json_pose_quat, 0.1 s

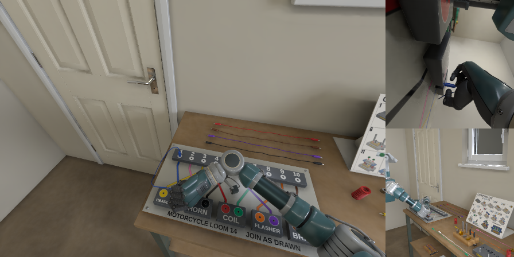R 355 144 896, 4 86 -50, -99 11 12, 14, tips 16 26 106, 17 66 108, 6 45 68, -10 42 59, -22 40 54. Base. Camera 133 18 1431, 70 18 -69, 24 -97 0
{"arm": {"position": [0.355, 0.144, 0.896], "rotation": [0.334, -0.554, 0.668, 0.369], "gripper": 0.014, "thumb": [0.016, 0.026, 0.106], "index": [0.017, 0.066, 0.108], "middle": [0.006, 0.045, 0.068], "ring": [-0.010, 0.042, 0.059], "little": [-0.022, 0.040, 0.054]}, "base": [0.000, 0.000, 0.000]}

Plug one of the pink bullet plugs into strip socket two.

{"arm": {"gripper": 0.012, "thumb": [0.017, 0.027, 0.106], "index": [0.018, 0.066, 0.108], "middle": [0.006, 0.044, 0.073], "ring": [-0.010, 0.042, 0.063], "little": [-0.021, 0.040, 0.057]}}
